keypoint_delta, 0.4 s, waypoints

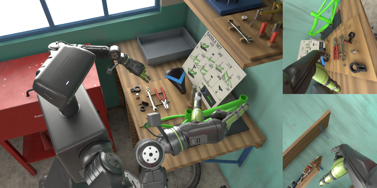R 176 468 373, 50 0 87, 85 -18 -49, 72, tips 15 -12 123, 15 105 124, 6 44 74, -10 40 66, -21 39 59. L -54 989 1003, 30 88 37, -77 0 64, 96, tips 15 12 123, 24 -105 124, 6 -106 125, -10 -40 66, -21 -39 60. Base. Camera 1898, -4 75 66, 100 5 0

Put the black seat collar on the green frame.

R501502501493499503502500500t500500500i500500500m500500500r500500500l500500500 L487495506476515474481514481t500500500i500500500r500499499l500500499 B500500500
